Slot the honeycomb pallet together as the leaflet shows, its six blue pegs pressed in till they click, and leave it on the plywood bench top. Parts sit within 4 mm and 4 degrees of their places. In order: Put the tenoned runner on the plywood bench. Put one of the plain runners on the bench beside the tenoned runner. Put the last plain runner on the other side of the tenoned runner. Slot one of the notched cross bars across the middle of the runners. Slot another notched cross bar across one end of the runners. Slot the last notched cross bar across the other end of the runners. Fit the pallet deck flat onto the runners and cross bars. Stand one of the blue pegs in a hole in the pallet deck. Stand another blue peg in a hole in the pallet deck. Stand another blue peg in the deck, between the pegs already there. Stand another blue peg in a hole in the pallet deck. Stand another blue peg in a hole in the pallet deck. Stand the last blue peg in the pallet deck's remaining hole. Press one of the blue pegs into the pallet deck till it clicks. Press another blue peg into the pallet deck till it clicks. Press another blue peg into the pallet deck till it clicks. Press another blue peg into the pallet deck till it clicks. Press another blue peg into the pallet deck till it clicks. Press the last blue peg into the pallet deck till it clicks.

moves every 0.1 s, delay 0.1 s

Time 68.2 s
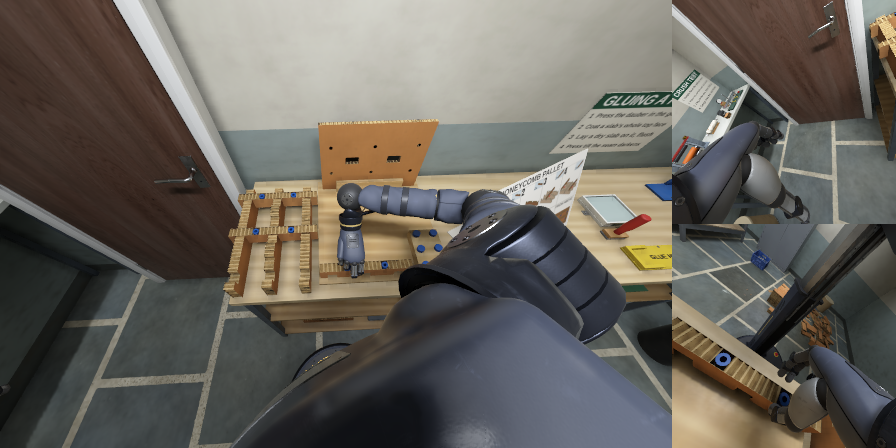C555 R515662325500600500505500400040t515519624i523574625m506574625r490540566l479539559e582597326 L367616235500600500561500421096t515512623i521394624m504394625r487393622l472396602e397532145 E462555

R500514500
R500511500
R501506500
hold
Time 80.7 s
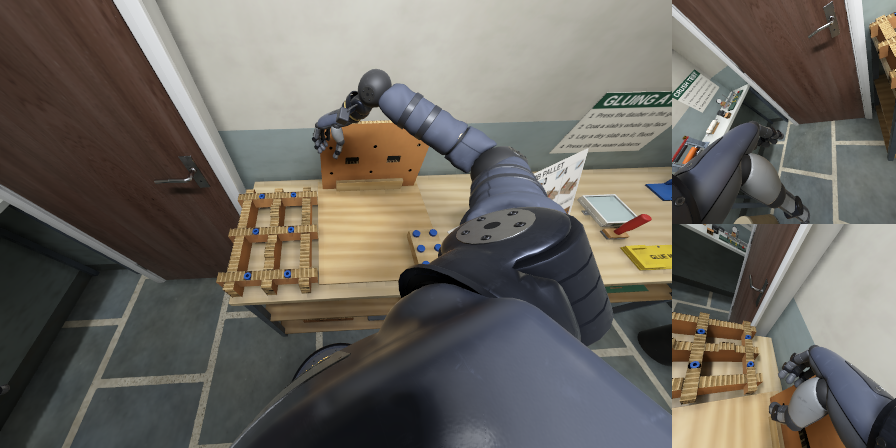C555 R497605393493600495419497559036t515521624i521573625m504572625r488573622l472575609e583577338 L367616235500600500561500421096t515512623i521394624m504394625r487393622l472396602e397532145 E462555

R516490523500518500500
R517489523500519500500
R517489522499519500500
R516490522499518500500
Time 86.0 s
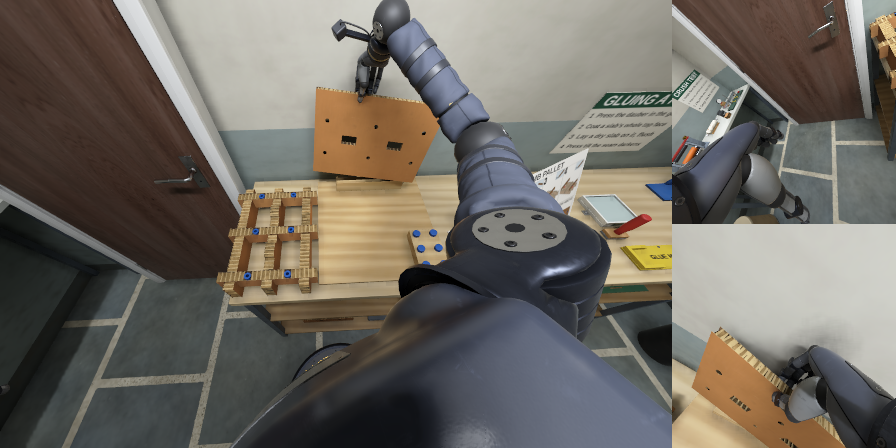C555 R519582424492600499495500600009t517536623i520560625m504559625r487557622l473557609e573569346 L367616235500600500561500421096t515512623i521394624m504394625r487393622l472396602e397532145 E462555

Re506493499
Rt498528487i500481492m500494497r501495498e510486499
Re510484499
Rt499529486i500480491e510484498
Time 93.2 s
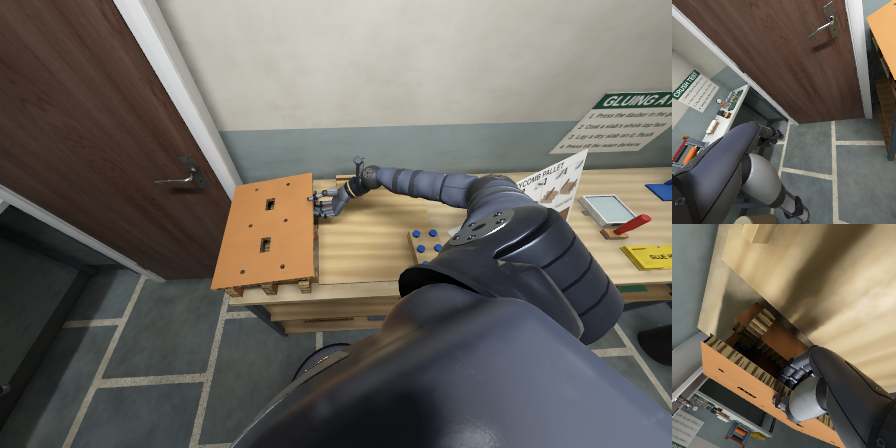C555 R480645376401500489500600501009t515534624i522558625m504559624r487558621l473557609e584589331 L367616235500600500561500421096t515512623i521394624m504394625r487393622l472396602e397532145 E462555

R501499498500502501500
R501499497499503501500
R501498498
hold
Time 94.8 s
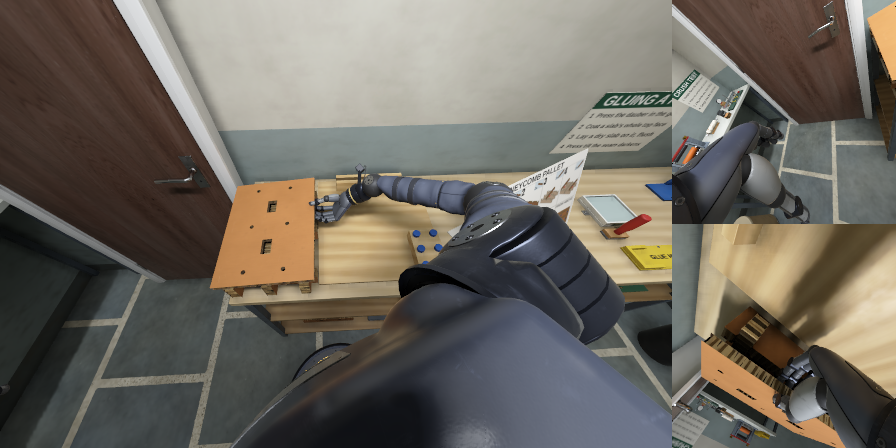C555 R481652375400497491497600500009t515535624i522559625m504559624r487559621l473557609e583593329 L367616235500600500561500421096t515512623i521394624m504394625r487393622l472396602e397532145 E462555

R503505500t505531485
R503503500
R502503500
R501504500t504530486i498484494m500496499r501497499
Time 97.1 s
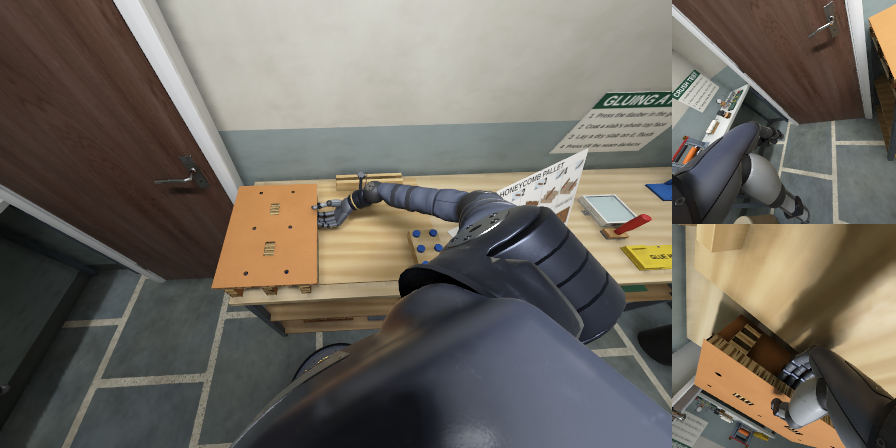C555 R482658375400496492496600500031t515524624i521570625m503571625r487571621l473570610e580597327 L367616235500600500561500421096t515512623i521394624m504394625r487393622l472396602e397532145 E462555

R502500500
R509500500
R518500501
R523499501501499499500
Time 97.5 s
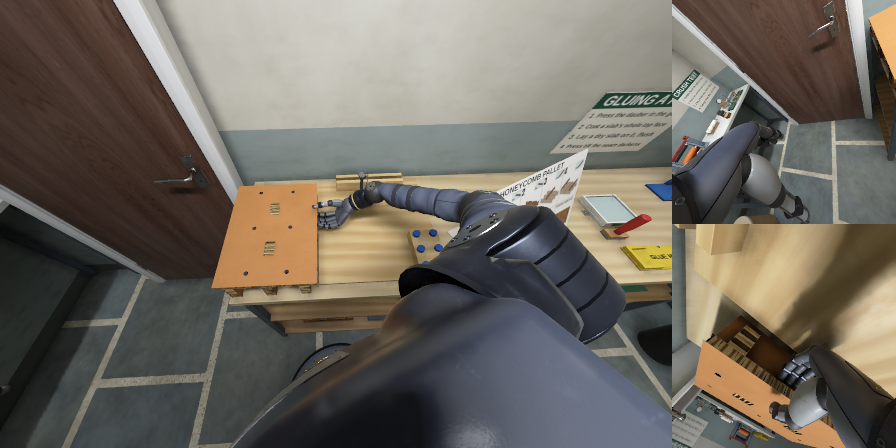C555 R485658375400496492496600500034t514522625i521571625m503571625r487572621l473574609e583596326 L367616235500600500561500421096t515512623i521394624m504394625r487393622l472396602e397532145 E462555

R524496500501499498500
R519485501501500494500
R512476501501500489500
R504471501501500486500
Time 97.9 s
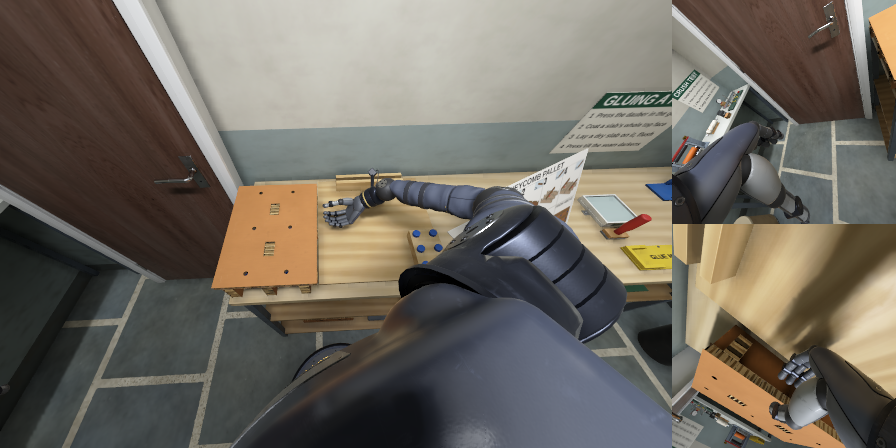C555 R494652376401506491506600502034t514522625i521571625m503571625r487572621l473574609e590586328 L367616235500600500561500421096t515512623i521394624m504394625r487393622l472396602e396532145 E462555

R500471499501500486500
R500475500501500488500
R500481500500500491500
R500487500500500494500
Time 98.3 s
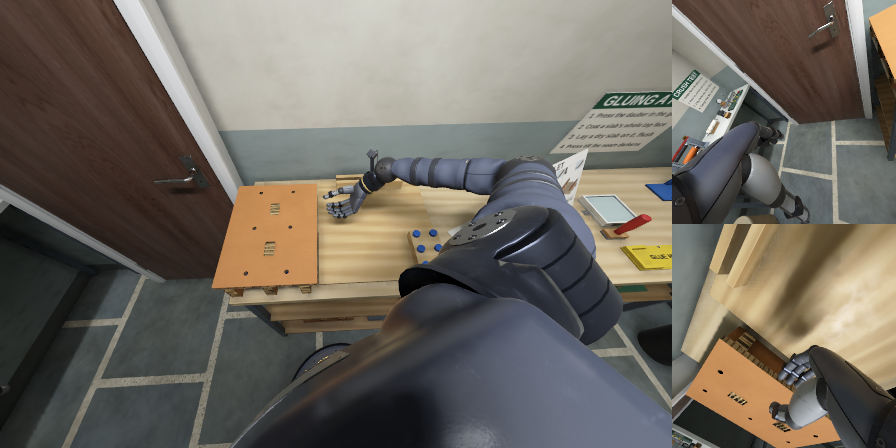C555 R495643376403523492523597503034t514522625i521571625m503571625r487572621l473574609e593575332 L367616235500600500561500421096t515512623i521394624m504394625r487393622l472396602e397532145 E462555

R500493500500500496500
R500497501
R499498500
hold
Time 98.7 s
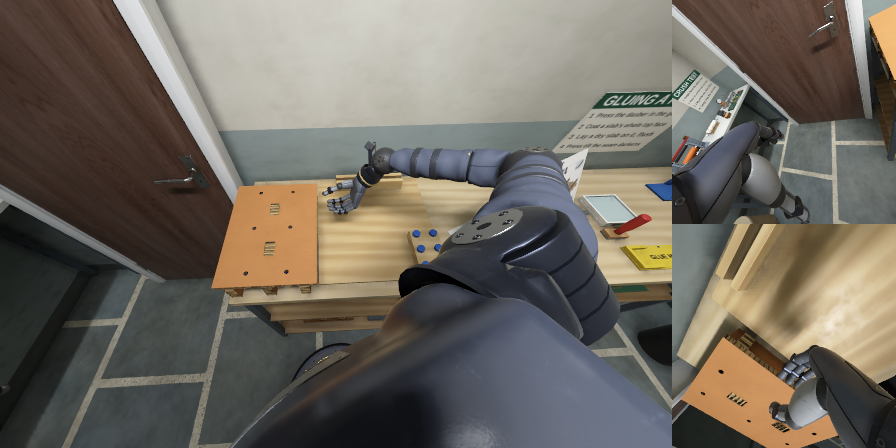C555 R495641376404528492528596503034t514522625i521571625m503571625r487572621l473574609e593573332 L367616235500600500561500421096t515512623i521394624m504394625r487393622l472396602e397532145 E462555

hold
hold
R501498500e500495501 L500497500
R500491500e500488501 L500491500e500492499
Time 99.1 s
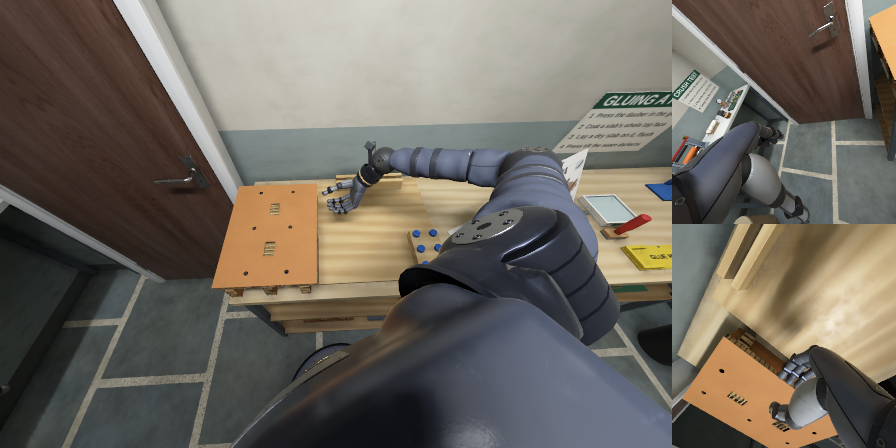C555 R495640376404528492528596503034t514522625i521571625m503571625r487572621l473574609e593573333 L367616235500600500561500421096t515512623i521394624m504394625r487393622l472396602e397532145 E462555

R500483500e500482500 L500483500e500485499
R500479499e500479500 L500479500e500480500
R500480499e500480500 L501481499e500479500
R500485500e500485500 L500486499e500484500
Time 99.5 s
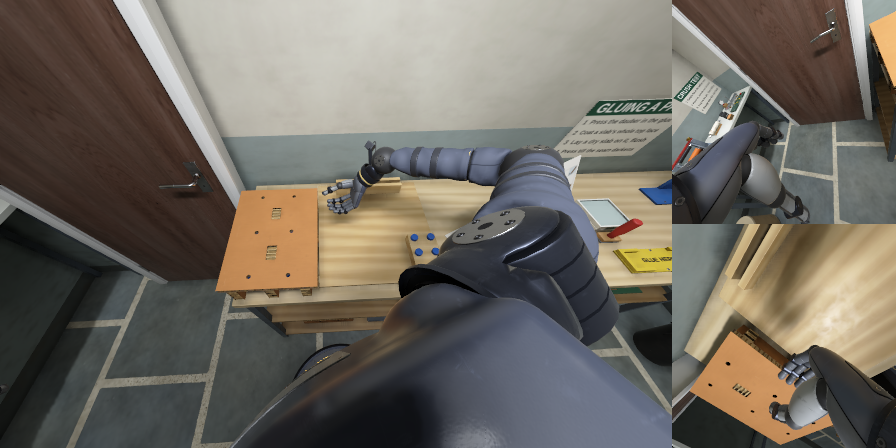C555 R495640376404528492528596503034t514522625i521571625m503571625r487572621l473574609e593573333 L367616235500600500561500421096t515512623i521394624m504394625r487393622l472396602e397532145 E462555

L500493500
hold
hold
hold
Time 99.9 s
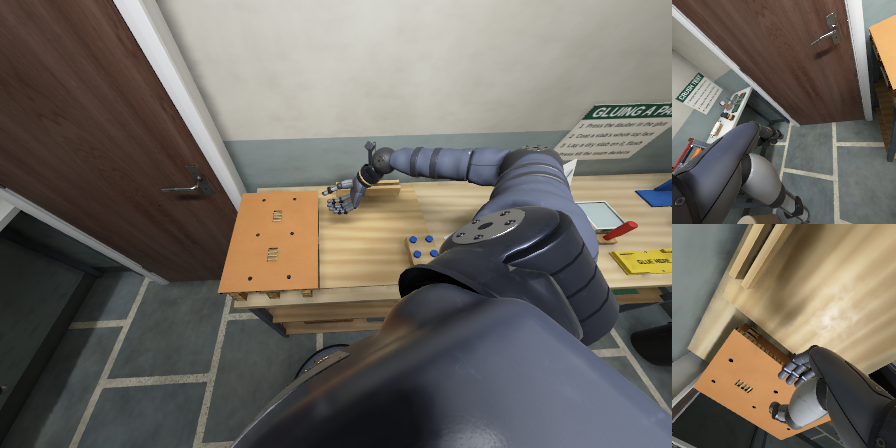C555 R495640376404528492528596503034t514522625i521571625m503571625r487572621l473574609e593573333 L367616235500600500561500421096t515512623i521394624m504394625r487393622l472396602e397532145 E462555

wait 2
Rt500497500i500505501m501502500r500499500
Rt500486501i501517502m501511501r501488495l501494499
Rt500475501i502526501m501523502r501474478l504477490
Rt501471498i502524498m502529500r502471458l506467472
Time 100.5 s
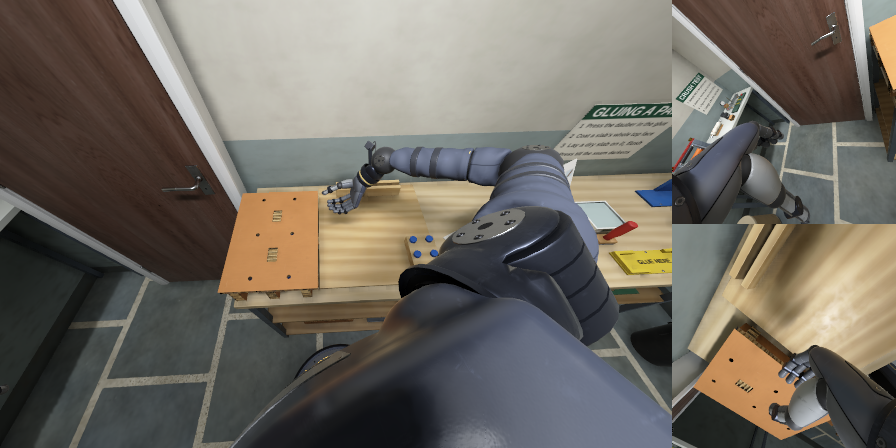C555 R495640376404528492528596503052t514513626i522583627m504579626r488564618l473570608e593573333 L367616235500600500561500421096t515512623i521394624m504394625r487393622l472396602e397532145 E462555

Rt501480497i502517497m502523499r503483455l505473459
Rm501512498r502495470l502489464
Rt500496499r500500488l500500481
Rr500500496
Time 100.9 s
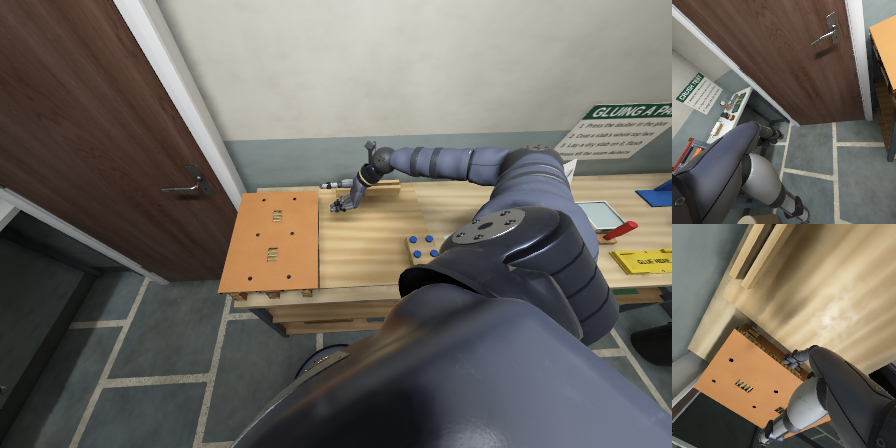C555 R495640376404528492528596503096t515489623i524605624m506605626r491540569l478538564e593573333 L367616235500600500561500421096t515512623i521394624m504394625r487393622l472396602e397532145 E462555

Rm500501500l501501497
hold
R500500498501499499500
R500503495501497498500
R500506490502495497500e500505497
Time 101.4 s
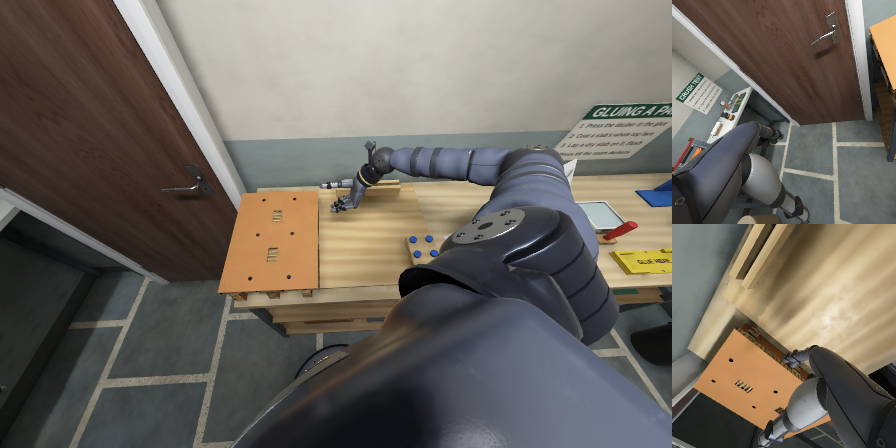C555 R495640375405529491529596504096t515488623i524606624m506607626r490540566l479539560e593573333 L367616235500600500561500421096t515512623i521394624m504394625r487393622l472396602e397532145 E462555

R501510485503492496500e501509495
R503513480503489494500e501512494
R505515478504487493500e501514493
R508517477506486491500e502515490
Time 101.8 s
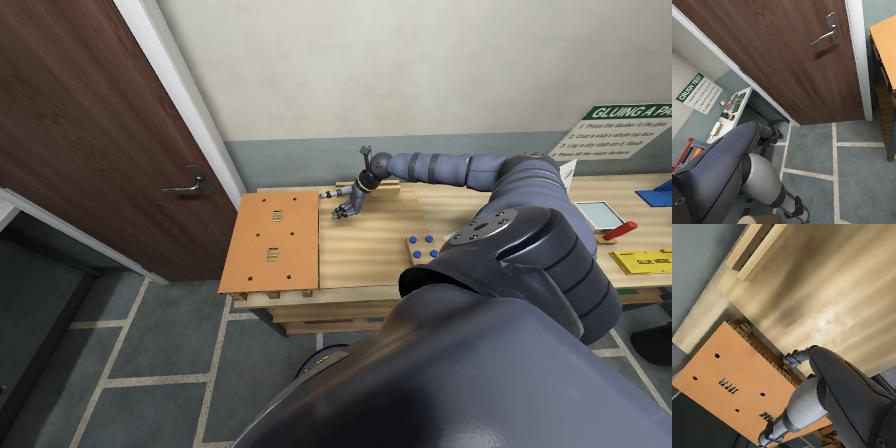C555 R496646367409536479534593512096t515488623i524606624m506607626r490540566l479539560e593578330 L367616235500600500561500421096t515512623i521394624m504394625r487393622l472396602e397532145 E462555

R512518477508486490500e504516488
R517518479509487488500e505518485
R523518483509487486500e506519482
R529517487510489485500e508518479
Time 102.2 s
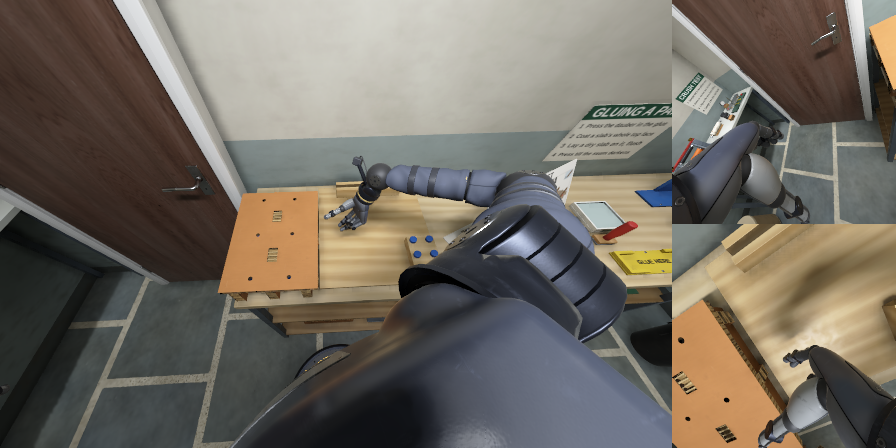C555 R503654357423554467545584532096t515488623i524606624m506607626r490540566l479539560e595586324 L367616235500600500561500421096t515512623i521394624m504394625r487393622l472396602e397532145 E462555

R535515491511491484500e510516476
R541512496512493483500e511514474
R546509499512495482500e512512473
R550504501512498480500e512510472
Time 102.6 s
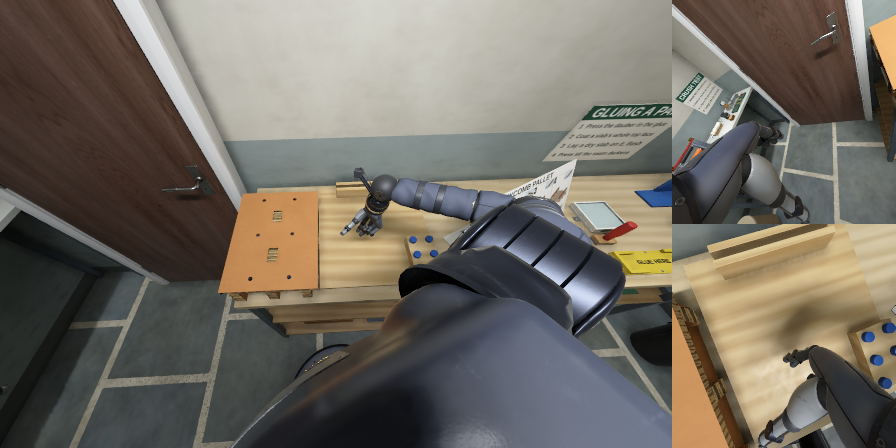C555 R520661354444577469558563551096t515488623i524606624m506607626r490540566l479539560e600592312 L367616235500600500561500421096t515512623i521394624m504394625r487393622l472396602e397532145 E462555

R554499503512500479500e512508471
R556495504511502480500e512505472
R555491503510503480500e512502474
R552488502509504481500e511499476
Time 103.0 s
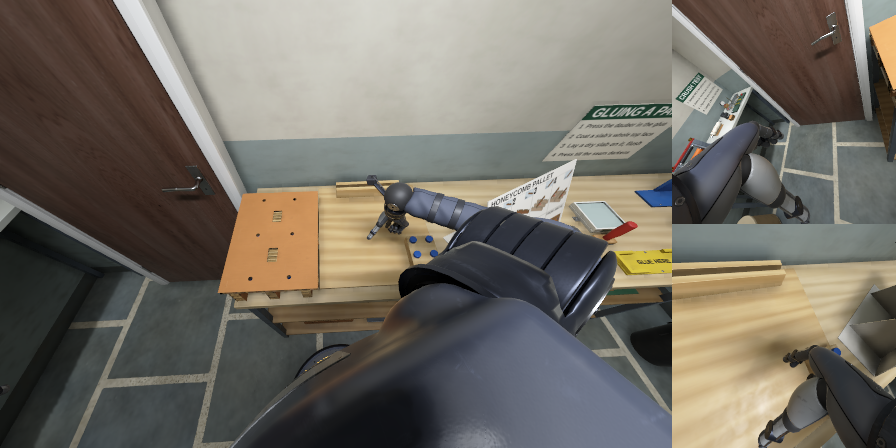C555 R546661356470594484574533559096t515488623i524606624m506607626r490540566l479539560e606593300 L367616235500600500561500421096t515512623i521394624m504394625r487393622l472396602e397532145 E462555

R548486501508504483500e510498478
R541486500507504485500e508497482
R533487499506504488500e506497486
R523490499504503491500e504498490
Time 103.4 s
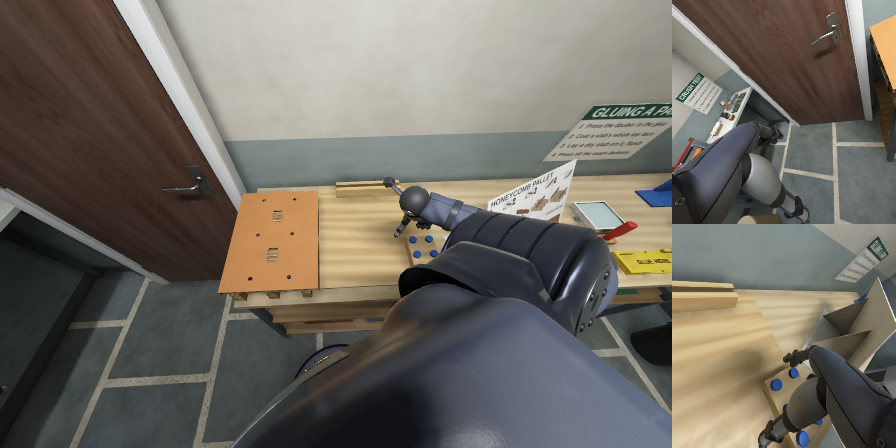C555 R567655357493600497582507556096t515488623i524606624m506607626r490540566l479539560e610592291 L367616235500600500561500421096t515512623i521394624m504394625r487393622l472396602e397532145 E462555

R513494499502502495500e502499495
R505497500501501498500e501500499
hold
hold
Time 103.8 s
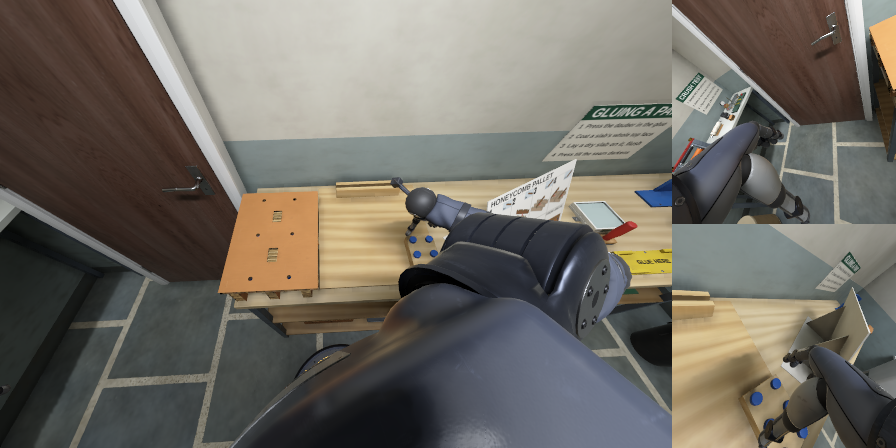C555 R572652357500600500584500554096t515488623i524606624m506607626r490540566l479539560e611592290 L367616235500600500561500421096t515512623i521394624m504394625r487393622l472396602e397532145 E462555

hold
R500512500t500502501i500496501m500497500
R500524500t500510501i500486501m500489500
R500528500t500511501i500486501m500488500
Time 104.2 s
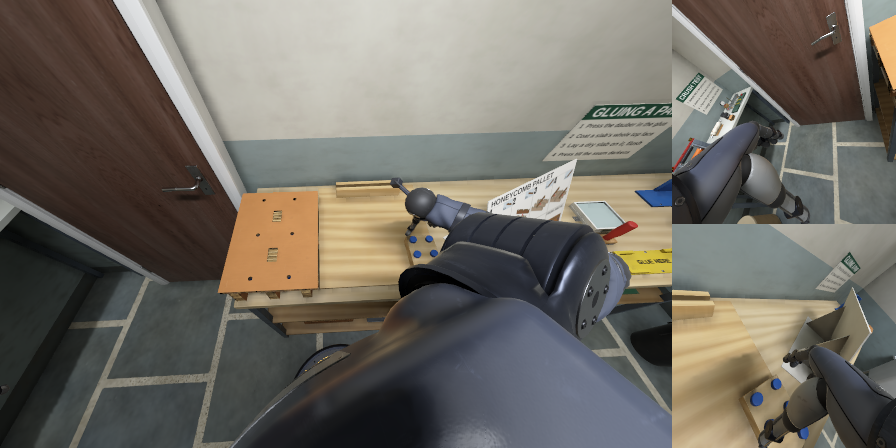C555 R572656357500600500584500554096t515489623i524602625m506605626r490540566l479539560e610594289 L367616235500600500561500421096t515512623i521394624m504394625r487393622l472396602e397532145 E462555

R500526500t500513501i500489500m500489500
R500519500500500499500t500512500i500490500m500489500e496505501
R500511500t500512500i500489500m500488500
R500506500500500500500t500511500i500489500m500488500
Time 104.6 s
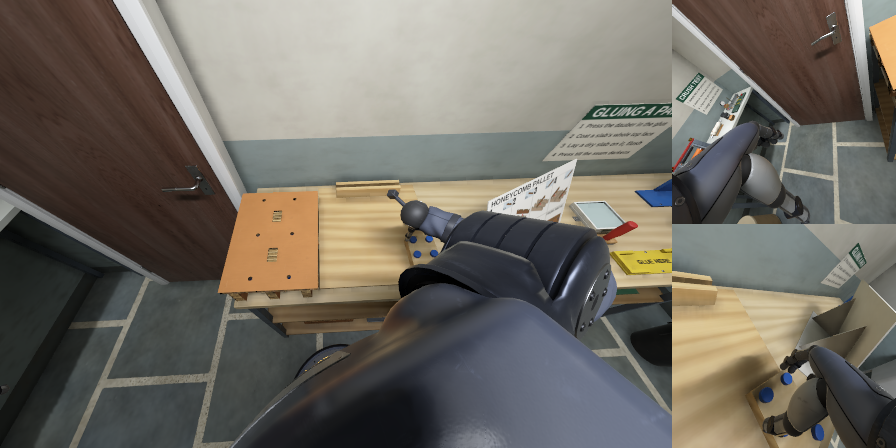C555 R572666357501600500584500554066t515506625i524585626m506589626r490540566l479539560e607597289 L367616235500600500561500421096t515512623i521394624m504394625r487393622l472396602e397532145 E462555

Rt500511500i500490500m500488500
Rt500510500i500495500m500495500
Rt500502500i500496500m500494500
Rt500503500
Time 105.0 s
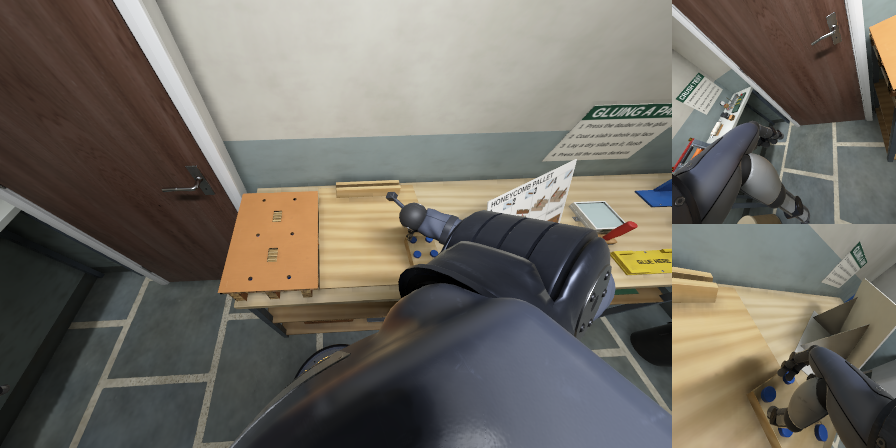C555 R572667357500600500584500554042t515519625i524575626m506577626r490540566l479539560e607597289 L367616235500600500561500421096t515512623i521394624m504394625r487393622l472396602e397532145 E462555

Rt500503499i500496499m500497499r500500499
Rt500502500i500499500m500499500
Rt500501500e493513488
Ri500501500e485525476
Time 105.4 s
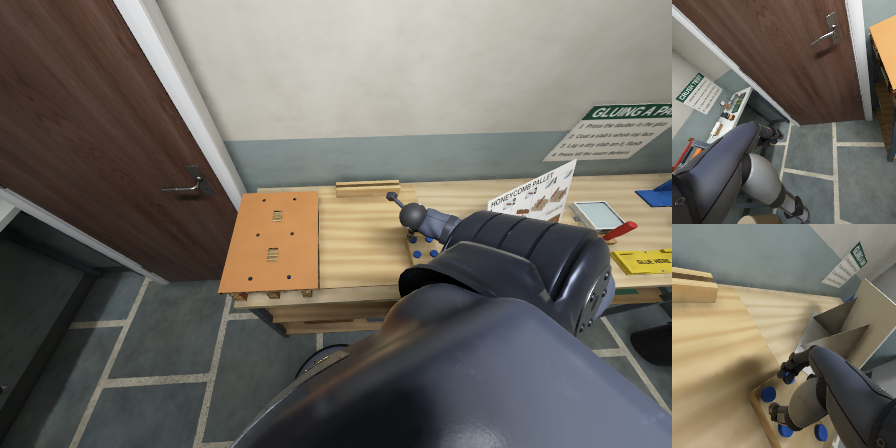C555 R572667357500600500584500554037t515520624i524572625m506573625r490540566l479539559e606599287 L367616235500600500561500421096t515512623i521394624m504394625r487393622l472396602e397532145 E462555

Re480529473
Re476529474
Re473528475
Re471526477
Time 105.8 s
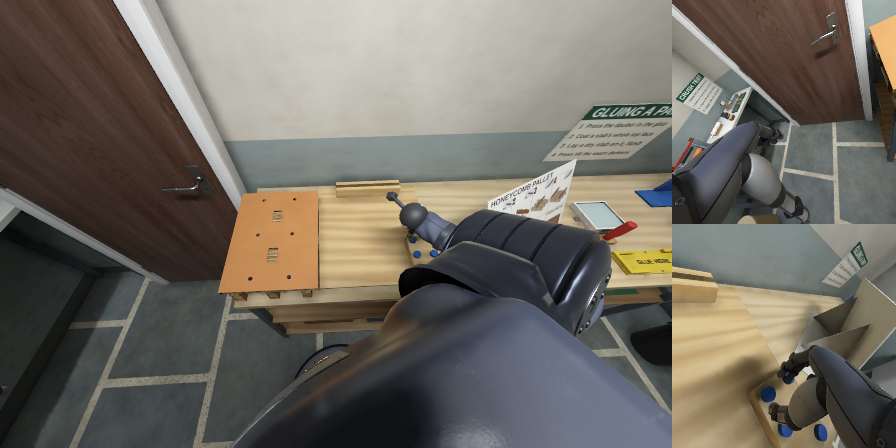C555 R572667357500600500584500554037t515520624i524572625m506573626r490540566l479539559e596612276 L367616235500600500561500421096t515512623i521394624m504394625r487393622l472396602e397532145 E462555

Re469524480
Re466523482
Re464521483
Re464518486
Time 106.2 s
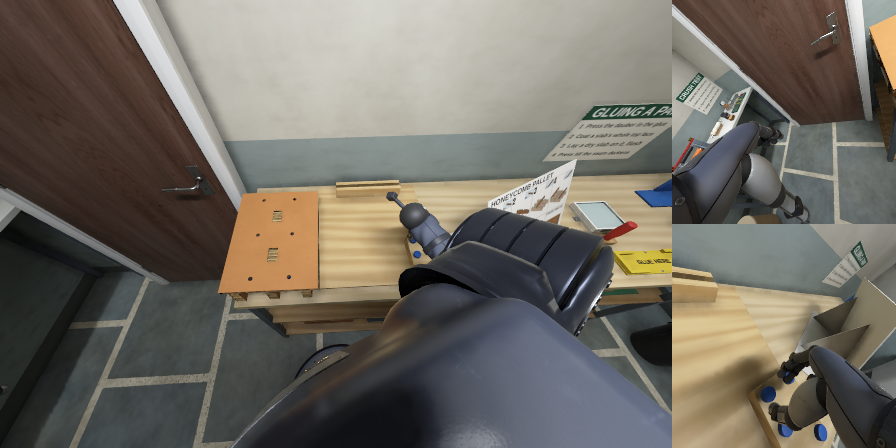C555 R572667357500600500584500554037t515520624i524572625m506573626r490540566l479539559e581622268 L367616235500600500561500421096t515512623i521394624m504394625r487393622l472396602e397532145 E462555

Re477511492
R500501500
hold
hold
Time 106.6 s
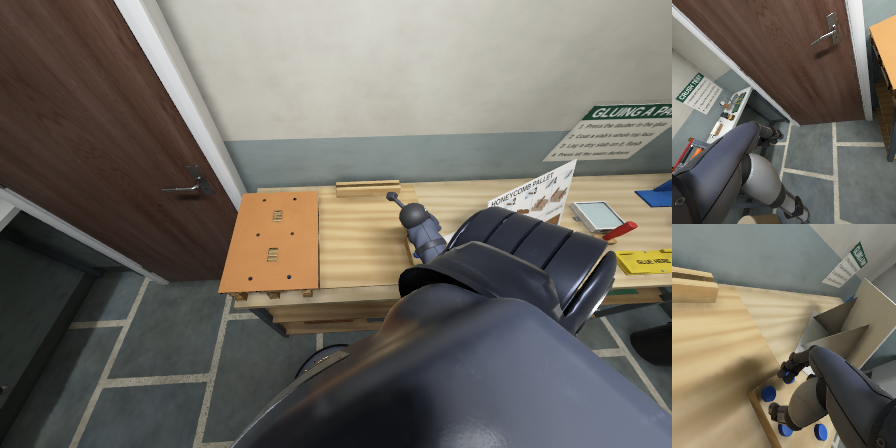C555 R572667357500600500584500554037t515520624i524572625m506573626r490540566l479539559e575625266 L367616235500600500561500421096t515512623i521394624m504394625r487393622l472396602e397532145 E462555

hold
R500507500
R500515499
R500517499
